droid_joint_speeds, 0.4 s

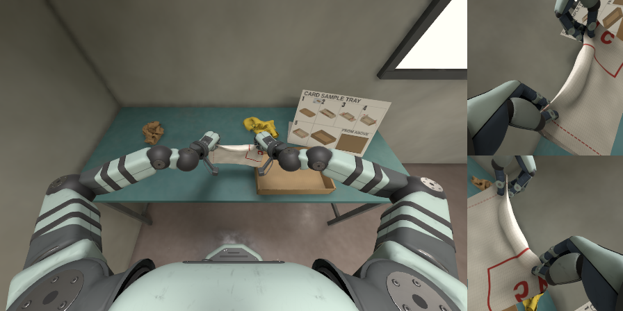R joints 68 52 102 123 27 49 -89, 532 -98 1041, 44 9 -89, 79 44 43, 0, tips 16 33 104, 18 46 106, 3 42 105, -10 36 101. L joints 64 46 107 122 31 54 -89, 534 71 1040, 44 -8 -89, -79 42 -43, 0, tips 16 -33 104, 18 -46 107, 3 -42 106, -11 -37 101. Torso joints 825. Base. Head 0 55. Camera 127 1 1547, 57 0 -82, 0 -100 0

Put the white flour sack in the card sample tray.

[0.00, -0.01, 0.00, 0.00, 0.01, 0.01, 0.00, 1.00, 0.000, 0.000, 0.000, 0.000, 0.000, 0.000, 0.000, 0.000, 0.000, 0.000, 0.000, 0.000, 0.00, 0.01, 0.00, 0.00, -0.01, 0.00, 0.00, 1.00, 0.000, 0.000, 0.000, 0.000, 0.000, 0.000, 0.000, 0.000, 0.000, 0.000, 0.000, 0.000, 0.000, -0.009, -0.280, 0.008, 0.00, 0.00]
